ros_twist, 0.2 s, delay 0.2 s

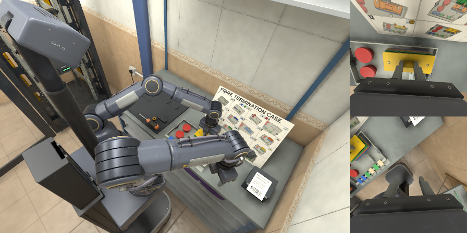R 242 -401 253, 0 0 -100, -50 -86 -1, 56. L 476 -212 78, -1 -1 -100, 3 -100 1, 27. Base. Camera -68 -456 902, 48 44 -76, 69 -72 2

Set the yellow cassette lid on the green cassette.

right_twist: {linear: {x: 0.000, y: 0.000, z: 0.000}, angular: {x: 0.00, y: 0.00, z: 0.00}}
right_gripper: {position: 0.056}
left_twist: {linear: {x: 0.001, y: 0.000, z: -0.021}, angular: {x: 0.00, y: 0.00, z: 0.00}}
left_gripper: {position: 0.017}
cmd_vel: {linear: {x: 0.000, y: 0.000}, angular: {z: 0.00}}
